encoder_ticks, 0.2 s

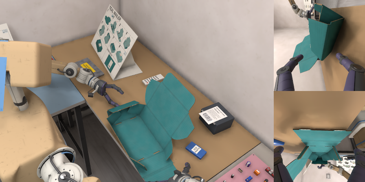R joints 105 71 -125 97 -33 37 -41, 400 -315 41, 15 72 -67, -98 20 0, 126, tips 0 -98 129, 0 98 132. L joints 55 50 -75 91 -11 29 58, 477 110 82, 29 -94 -17, -8 15 -99, 93, tips 0 55 146, 0 -54 147. Torso joints 418. Base. Camera -59 -659 1019, 47 56 -68, 78 -62 3
3241,2856,627,3148,1677,2473,1576,126,0,-98,129,0,98,132,2679,2614,1190,3088,1920,2375,2707,93,0,55,146,0,-54,147,418,0,0,2048

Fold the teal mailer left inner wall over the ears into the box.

3241,2856,627,3148,1677,2473,1576,126,0,-102,126,0,102,128,2679,2614,1190,3088,1920,2375,2707,93,0,55,146,0,-54,147,418,0,0,2048
